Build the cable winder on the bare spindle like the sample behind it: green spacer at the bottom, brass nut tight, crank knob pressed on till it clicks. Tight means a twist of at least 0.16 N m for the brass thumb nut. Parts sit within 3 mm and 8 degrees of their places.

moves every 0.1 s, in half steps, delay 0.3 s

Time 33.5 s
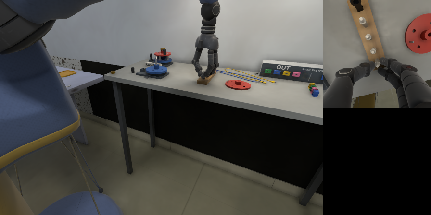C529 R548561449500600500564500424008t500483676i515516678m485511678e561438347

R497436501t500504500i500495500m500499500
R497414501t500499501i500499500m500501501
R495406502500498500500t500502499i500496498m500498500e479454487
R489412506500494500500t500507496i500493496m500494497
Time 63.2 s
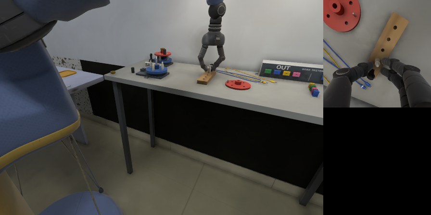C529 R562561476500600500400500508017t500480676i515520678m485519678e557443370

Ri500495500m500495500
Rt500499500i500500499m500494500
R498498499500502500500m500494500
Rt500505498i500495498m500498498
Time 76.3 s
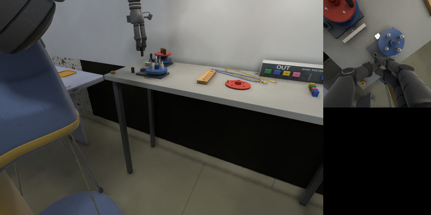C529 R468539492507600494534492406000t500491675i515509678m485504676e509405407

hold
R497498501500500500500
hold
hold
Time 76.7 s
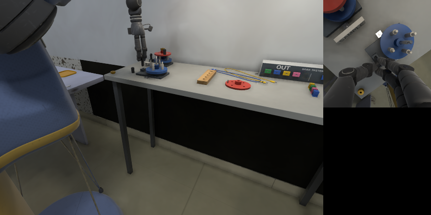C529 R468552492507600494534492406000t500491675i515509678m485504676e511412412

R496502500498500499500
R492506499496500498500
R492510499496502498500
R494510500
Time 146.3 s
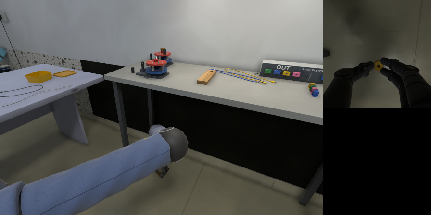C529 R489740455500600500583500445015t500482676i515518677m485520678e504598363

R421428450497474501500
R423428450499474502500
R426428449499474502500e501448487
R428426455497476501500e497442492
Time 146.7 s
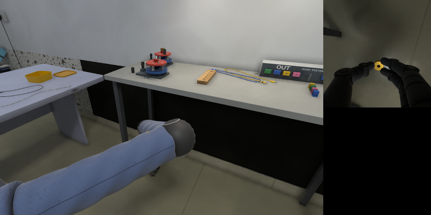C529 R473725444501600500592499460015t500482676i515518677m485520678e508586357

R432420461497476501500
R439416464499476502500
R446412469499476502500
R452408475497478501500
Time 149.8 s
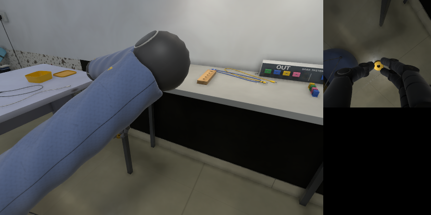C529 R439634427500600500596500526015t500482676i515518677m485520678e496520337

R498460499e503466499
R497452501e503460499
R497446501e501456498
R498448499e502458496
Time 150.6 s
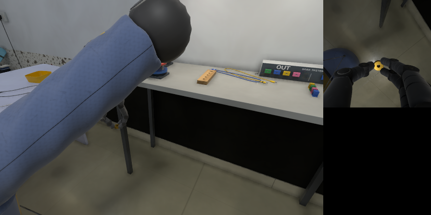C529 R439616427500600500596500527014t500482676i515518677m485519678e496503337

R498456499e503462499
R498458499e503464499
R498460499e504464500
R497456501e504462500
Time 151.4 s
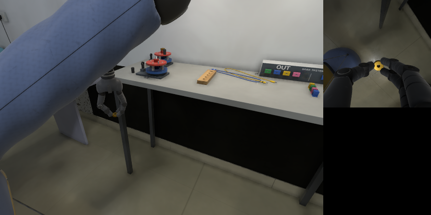C529 R439599427500600500596500526014t500482676i515518677m485519678e496486337

R497454501e502460501
R497454501e503462499
R497456501e503462499
R498456499e503462499
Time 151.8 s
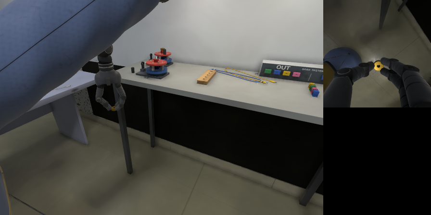C529 R439591427500600500596500527014t500482676i515518677m485519678e496479337

R498456499e503462499
R496458498e503462499
R497458501e503462499
R497456501e503464499
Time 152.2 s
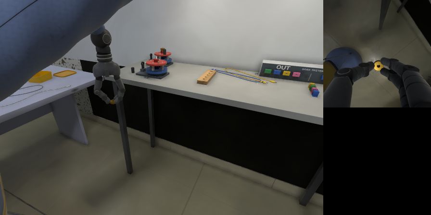C529 R439582427500600500596500527014t500482676i515518677m485519678e496470337

R497460501e504466500
R496458498e504464500
R498456499e504462500
R498452499e503460499
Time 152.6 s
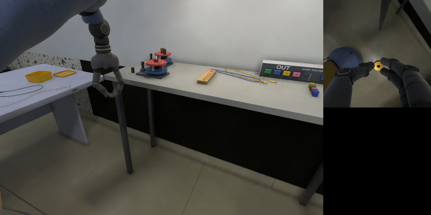C529 R439573427500600500596500527014t500482676i515518677m485519678e496460337

R497456501e503462499
R497460501e503464499
R497462501e503466499
R498462499e503466499
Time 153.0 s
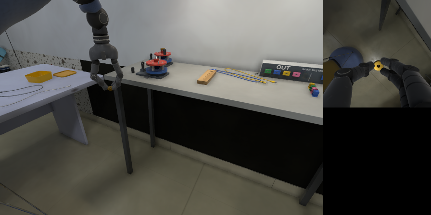C529 R439564427500600500596500527014t500482676i515518677m485519678e496451337

R496458498e503464499
R496458498e504464500
R497456501e504462500
R497456501e504462500
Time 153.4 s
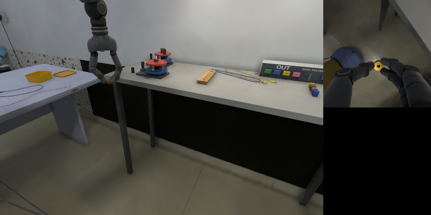C529 R439558427500600500596500527014t500482676i515518677m485519678e496445337

R497454501e503460499
R496454498e503460499
R498454499e503460499
R497456501e503462499
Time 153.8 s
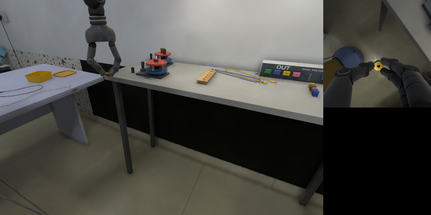C529 R439549427500600500596500527014t500482676i515518677m485519678e496437337

R497460501e504464500
R496466500e506466502
R496472498e506472502
R497478501e504482502
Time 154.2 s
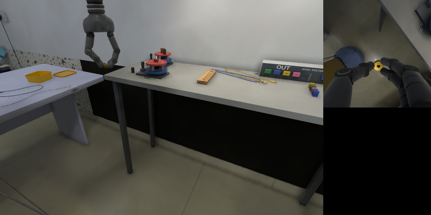C529 R439539427500600500596500527014t500482676i515518677m485519678e496426337

R497484501e503492499
Re503498497
hold
hold
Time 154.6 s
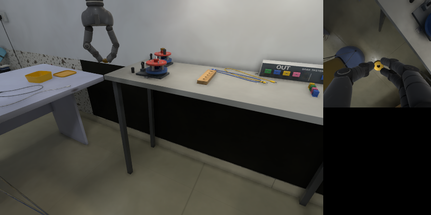C529 R439535427500600500596500527014t500482676i515518677m485519678e496421338

B502500500
B507500500
B516500500
B525500500
B533500500
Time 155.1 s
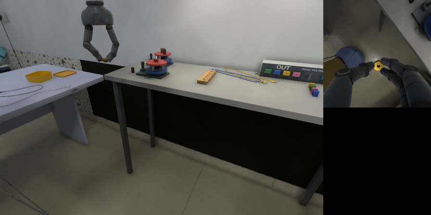C529 R439535427500600500596500527014t500482676i515518677m485519678e496421338

B539500500
B545500500
B549500500
B552500501
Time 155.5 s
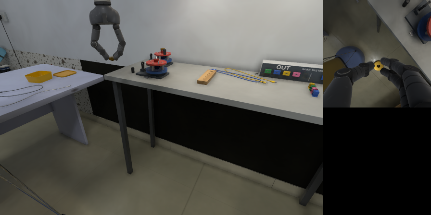C529 R447535435500600500596500526014t500482676i515518677m485519678e506421348

B553500501
B552500500
B550500500
R494496498500500500500 B547500500
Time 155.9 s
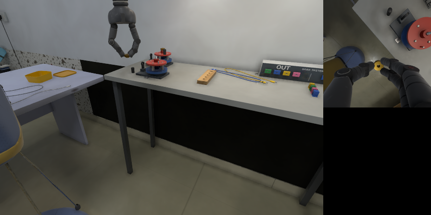C529 R460535448500600500596500527014t500482676i515518677m485519678e517421359

R496496498 B542500501
B535500501
B528500500
B519500500
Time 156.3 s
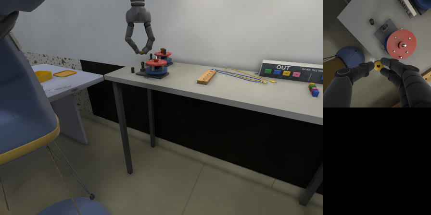C529 R475535463500600500596500527014t500482676i515518677m485519678e532421373

B511500500
hold
hold
hold
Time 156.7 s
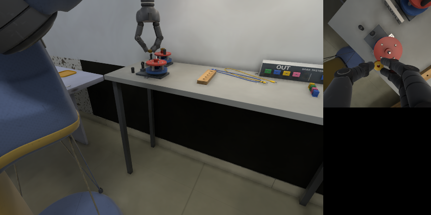C529 R483535472500600500596500527014t500482676i515518677m485519678e540420382

hold
hold
R509504515
R517508527
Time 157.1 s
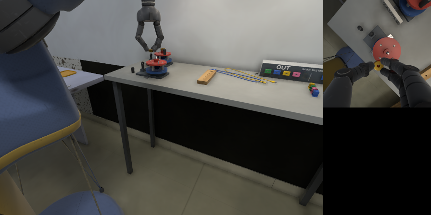C529 R483534472500600500596500527014t500482676i515518677m485519678e541420383

R523512533e489496517
R521512533e479480515
R516512524e485486511
R509514515
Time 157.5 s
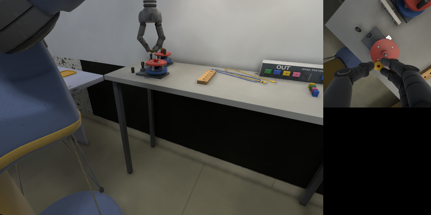C529 R486536476500600500596500527014t500482676i515518677m485519678e540421385

R504510506
hold
hold
hold
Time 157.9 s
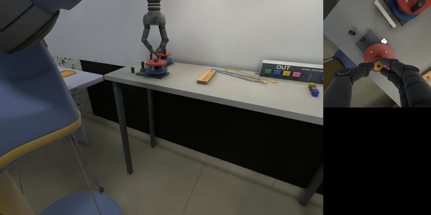C529 R490539480500600499596500527014t500482676i515518677m485519678e537419387

hold
R496504498
R496510498
R496512498
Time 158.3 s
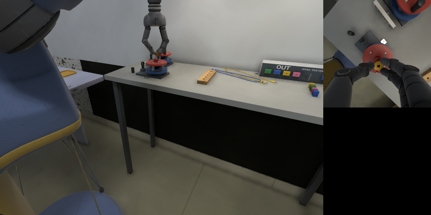C529 R490540481500600500596500527014t500482676i515518677m485519678e538419387

R497510501
R497510501
R496514500
hold
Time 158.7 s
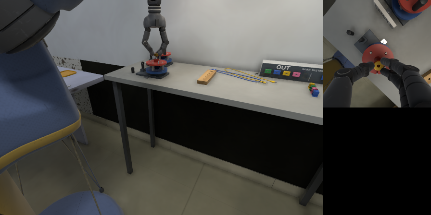C529 R490542481500600500596500527014t500482676i515518677m485519678e538421388

hold
R498512499t500518492m500485495
hold
hold
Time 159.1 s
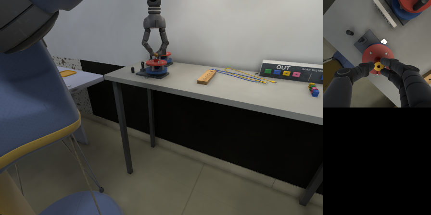C529 R490542481500600500596500527014t500482676i515517676m485519677e538421388

R497506501
R497500501
R497496501
R496494500
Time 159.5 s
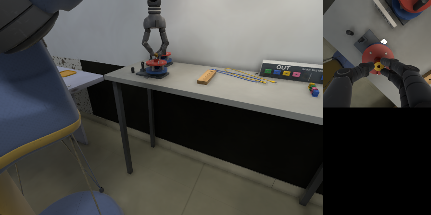C529 R490542480500600500596500527014t500482675i515517676m485520677e538421388

R496496500
R496500500
R496504500
R496506500
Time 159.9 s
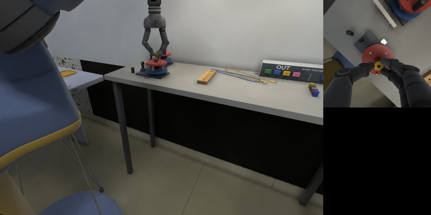C529 R490542481500600500596500527014t500482675i515518677m485520678e538421388

hold
hold
R498498499
hold
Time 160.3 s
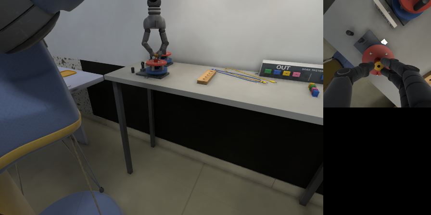C529 R489543481500600500596500527014t500482675i515518677m485520678e538422389

hold
R498502499
R498504499
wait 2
R497502501500542500500
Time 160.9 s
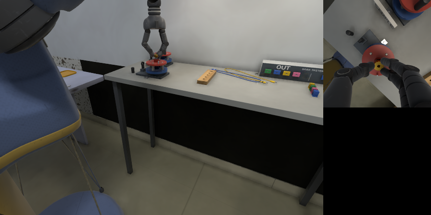C529 R489543481500600500596500527014t500482675i515518677m485520678e538422389

R497502503500584500500e513524505
R498502504498602499500
R498502504498604499500
R500502504500604500500
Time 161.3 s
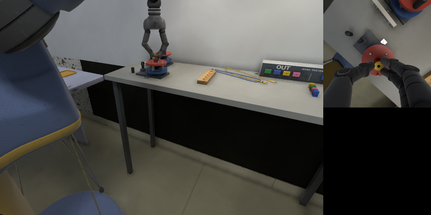C529 R490544481500600500599500517014t500482675i515518677m485520678e539423389

R501502503500606500500e516532503
R502500501498606499500
R502502501498604499500
R502502501500604500500e514528502
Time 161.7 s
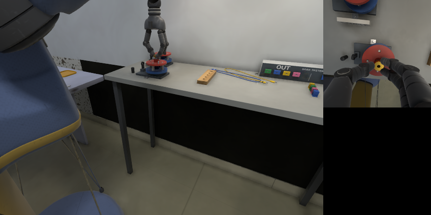C529 R490544482500600500584500446014t500482676i515518677m485519677e542428390

R503500499501604498500
R503500499499604497500
R503502499498604499500
R503502497500602500500e512526498
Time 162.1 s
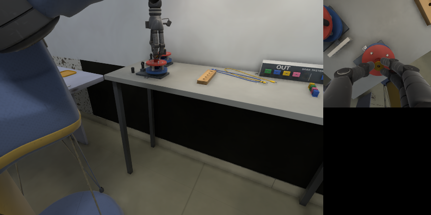C529 R490544482499600500525500403014t500482676i515518677m485519677e545433390

R502500496501598498500e504504495
R502500496499596497500e495484496
R502502496498594499500e499492497
R500502496498596499500
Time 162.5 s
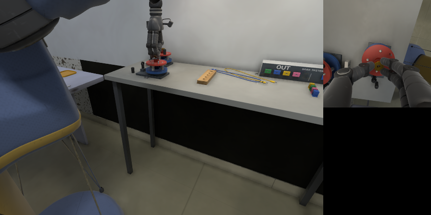C529 R491544482499600500454500411014t500482676i515518677m485519677e547438390

R500502496500598500500
R500502496499596497500e501500498
R498500495499594497500e490480498
R495500496498594499500
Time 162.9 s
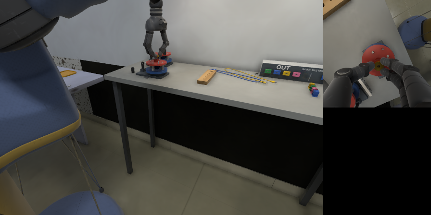C529 R491544481499600500408499461014t500482676i515518677m485519677e547437390

R497502497498598499500e509516499
R497502497498598499500
R494500498498596499500e496490500
R494502498498594499500t500517493i500487495e492482499
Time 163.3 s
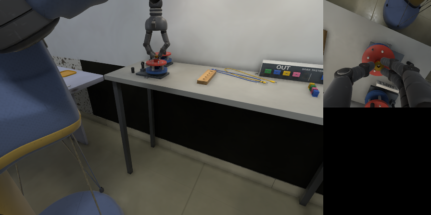C529 R491544481500600500404500527014t500482676i515518677m485520677e547436389

R494500498499594497500
R494500498498598499500e507520503
R496502500500598500500
R496502500500596500500e508524506
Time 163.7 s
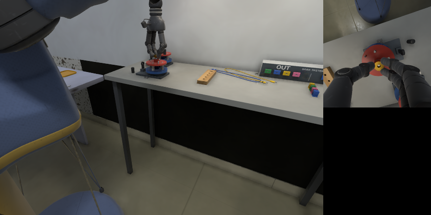C529 R491544480500600500443500582014t500483676i515518677m485520677e546435389

R496500500498592499500e502508505
R496500500498564499500e497496503
hold
R498500499500506500500
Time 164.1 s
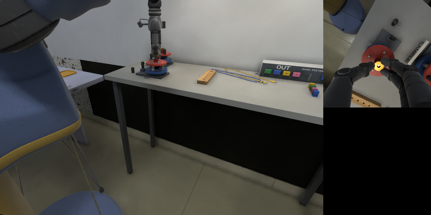C529 R490544480500600500517500599014t500483676i515518677m485519677e548439390

hold
Rt500515494i500489496m500487496
Rt500506498i500495499m500495499e498494499
Rt500499500i500501500m500501500e494484498
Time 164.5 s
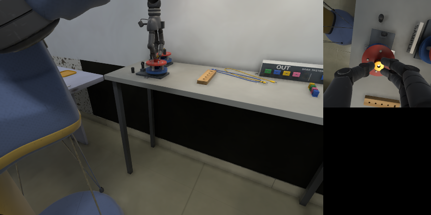C529 R490544480500600500536500593014t500482676i515518677m485519677e547438390

R498502499500498500500t500498500i500502500m500502500e493480497
R498502499500496500500t500497500i500503500m500503500e493482497
R501500498500466500500t500496500i500504500m500503500e491482496
R501498498500430500500t500494500i500505500m500505500
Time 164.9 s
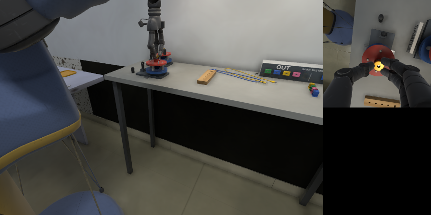C529 R490544480500600500536500593017t500481676i515519677m485521678e546435389

R501498498500406500500i500506501m500503500e491480496
R500496500500400500500i500504501
R499496502500400500500t500498500i500501501e490478498
R499498502500402500500
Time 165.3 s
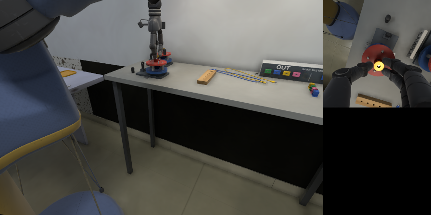C529 R490545480500600500512500599024t500477676i515523677m485524678e544432389

R501498503502402501500e488478497
R499498502502400501500
R499498502500400500500
R497498503500404500500
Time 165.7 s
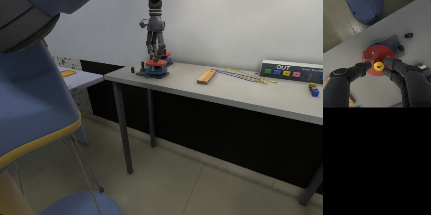C529 R491544480500600500444500583030t500473676i515526678m485526678e542426388

R497498503500408500500
R497498501502408501500
R497498501502404501500
R497496503503400499500
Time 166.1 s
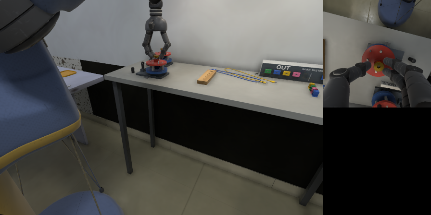C529 R491544481500600500403500526030t500473676i515526678m485526678e539422388

R497496503501398498500e481476503
R495498502500396500500
R496498500500396500500e478474501
R496498500502398501500
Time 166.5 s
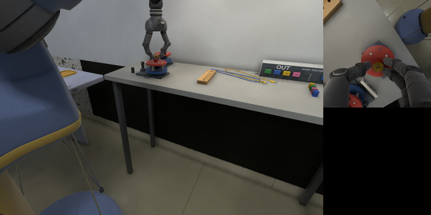C529 R491544481500600500409500458030t500473676i515526678m485526678e537419388

R496498498502398501500e478474501
R496498500502396501500
R496498500500396500500
R496496500501396498500e475474503
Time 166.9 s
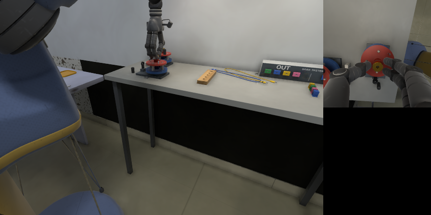C529 R491545481500600500462500407030t500473676i515526678m485526678e532413389

R496496498502396501500e471470501
R494498498502396501500
R496498498502396501500
R498498499502396501500e472476504
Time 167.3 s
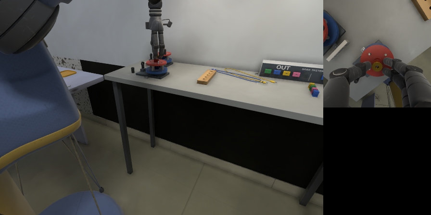C529 R491545481500600499535499406030t500473676i515526678m485526678e526407389

R498496499500396500500
R498496499500396500500
R498498499502396501500
R498498499502398501500e468476504
